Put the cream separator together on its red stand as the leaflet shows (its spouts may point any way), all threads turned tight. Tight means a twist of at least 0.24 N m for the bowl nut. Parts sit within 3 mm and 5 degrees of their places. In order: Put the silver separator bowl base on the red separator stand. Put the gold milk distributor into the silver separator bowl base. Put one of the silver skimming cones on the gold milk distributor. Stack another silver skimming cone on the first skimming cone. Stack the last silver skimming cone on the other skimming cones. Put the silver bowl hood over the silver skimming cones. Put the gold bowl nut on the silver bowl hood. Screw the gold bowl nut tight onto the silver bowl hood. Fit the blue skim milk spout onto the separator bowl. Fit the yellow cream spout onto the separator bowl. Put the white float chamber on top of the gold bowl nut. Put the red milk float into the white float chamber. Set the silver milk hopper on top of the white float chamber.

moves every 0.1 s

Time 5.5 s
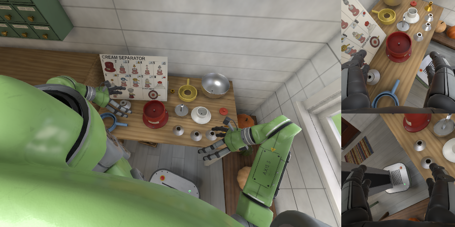C561 R544643293440580511556531577126t518426647i518574647m482574647r482426647e549611219 L443643346564573524534501406126t518574647i518426647m482426647r482574647e452611273

R500500499 L500499499
B498504505
B493514519
R499499499 L499500499 B486526537
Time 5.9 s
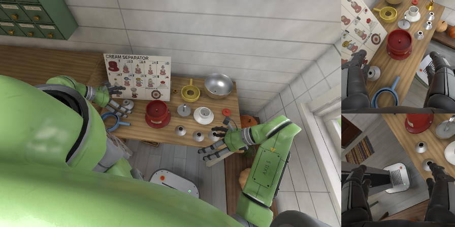C561 R543643293440579511555532577126t518426647i518574647m482574647r482426647e547611218 L442642346563574524534501406126t518574647i518426647m482426647r482574647e451610274

B479537553
B475544563
B474546566
B476543562
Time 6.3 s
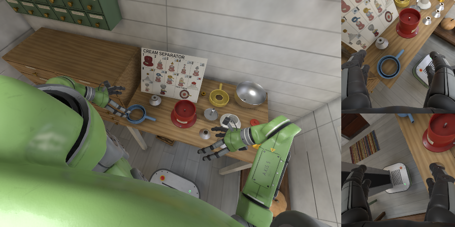C561 R544643293441580510556531577126t518426647i518574647m482574647r482426647e553611217 L443643345564573524534500406126t518574647i518426647m482426647r482574647e457610274

B480536551
B486525536
B493511517
hold
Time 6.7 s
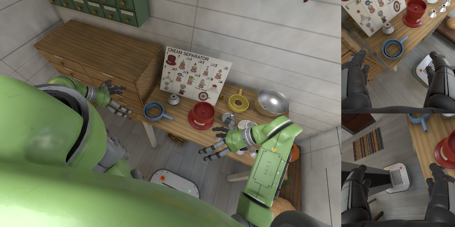C561 R546643293441580511556531577126t518426647i518574647m482574647r482426647e552611220 L445643346565572524534501406126t518574647i518426647m482426647r482574647e455611273

hold
hold
hold
hold
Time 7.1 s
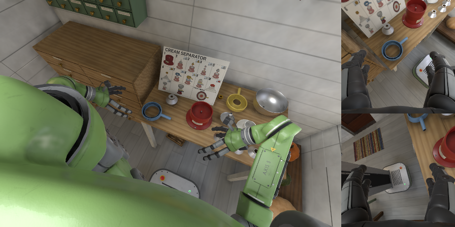C561 R544643293440579511556532577126t518426647i518574647m482574647r482426647e548611219 L443643346564573524534501406126t518574647i518426647m482426647r482574647e451611273

hold
hold
hold
hold
